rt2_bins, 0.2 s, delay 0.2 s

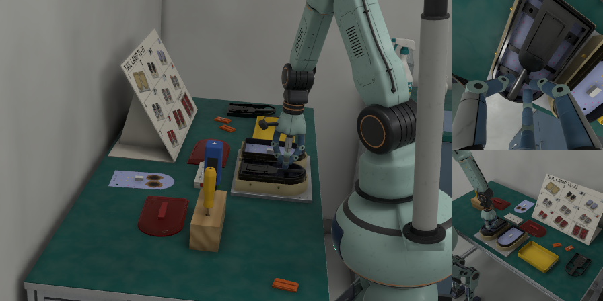R 205 -256 86, 3 4 -100, -1 -100 -4, 21, tips 0 -33 147, 10 6 146, -10 6 146. Base. Camera 246 1487 871, 7 -91 -40, -99 -10 6

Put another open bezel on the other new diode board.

0 128 128 134 128 128 128 217 128 128 128 128 128 128 128 128 128 128 128 128
